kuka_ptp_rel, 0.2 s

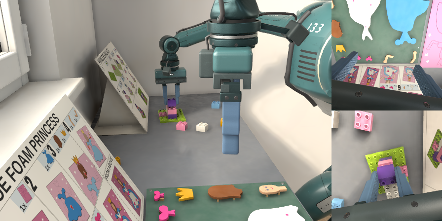R joints 100 53 -113 82 98 -76 101, 518 -353 73, 0 -1 -100, 96 28 0, 31. L joints 24 115 -6 124 120 -93 28, 287 384 269, 0 0 -100, 0 100 0, 110. Torso joints 261. Base. Camera 281 865 461, 20 -93 -32, -98 -19 -4

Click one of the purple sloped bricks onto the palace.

R: PTP_REL {A1 -0.50, A2 -0.09, A3 -0.03, A4 -0.09, A5 -0.19, A6 0.46, A7 0.05}
R: GRIP(0.1)
